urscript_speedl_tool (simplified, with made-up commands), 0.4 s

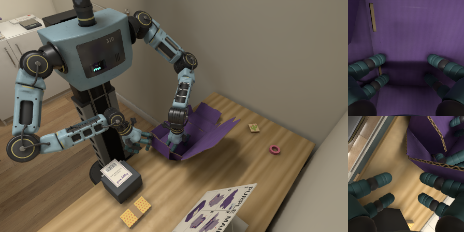R -135 803 599, 46 89 -2, 89 -46 -5, 36, tips 19 -26 111, 19 26 111, -19 26 110, -19 -26 111. L 13 859 645, 0 100 0, 65 -1 76, 60, tips 18 39 120, 19 -37 119, -19 -36 119, -19 39 120. Base. Camera 865, 0 70 71, 100 0 0

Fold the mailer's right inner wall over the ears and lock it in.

right: speedl(in_tool([-0.005, -0.001, -0.002, 0.00, 0.00, 0.00]), a=5)
right: rq_move(172)
right: set_thumb([0.000, 0.000, 0.000])
right: set_index([0.000, 0.000, 0.000])
right: set_middle([0.000, 0.000, 0.000])
right: set_ring([0.000, 0.000, 0.000])
left: speedl(in_tool([0.002, -0.002, -0.033, -0.01, -0.01, 0.05]), a=5)
left: rq_move(150)
left: set_thumb([0.000, -0.026, -0.022])
left: set_index([0.000, 0.027, -0.020])
left: set_middle([0.000, 0.028, -0.019])
left: set_ring([0.000, -0.028, -0.020])
set_base([0.000, 0.000, 0.000])
